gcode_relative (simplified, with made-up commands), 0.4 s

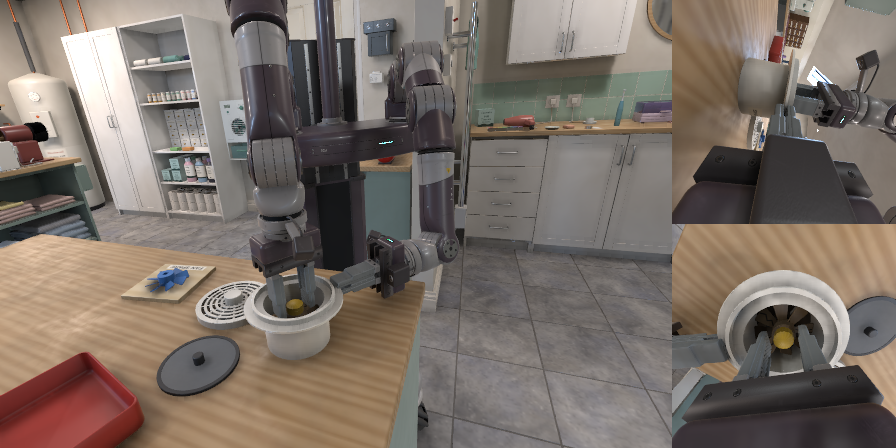R 483 -267 67, 1 0 -100, 27 -96 0, 40. L 471 -184 72, 17 -98 -2, 1 -2 100, 4. Base. Camera 940 -335 374, -89 29 -36, 33 94 -7

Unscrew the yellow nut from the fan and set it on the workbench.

T1 G91 G1 X0.2 Y0.1 Z-0.4 A0.1 B0.1 C-0.5 S0.0
T2 G91 G1 X0.0 Y0.0 Z0.0 A0.0 B0.0 C0.0 S0.3
